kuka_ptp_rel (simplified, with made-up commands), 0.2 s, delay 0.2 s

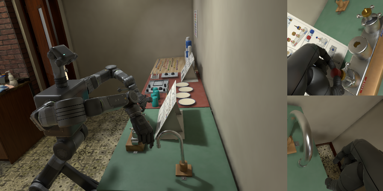R joints 117 35 -115 107 74 -92 118, 499 -205 202, 0 0 -100, 65 -76 0, 21, tips 15 21 124, 15 72 126, 6 44 75, -10 40 66, -21 39 60. L joints 102 77 -103 131 -102 51 -161, 381 233 149, 0 1 -100, -78 63 0, 8, tips 19 -31 107, 18 -61 108, 7 -46 62, -10 -43 55, -22 -42 51. Torso joints 297. Base. Camera 664 -970 747, -19 91 -36, 98 16 -11

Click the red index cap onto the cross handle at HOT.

R: GRIP(21.5)
L: PTP_REL {A1 -0.09, A2 0.02, A3 -0.03, A4 0.16, A5 -0.23, A6 -0.04, A7 0.20}
L: GRIP(0.0)
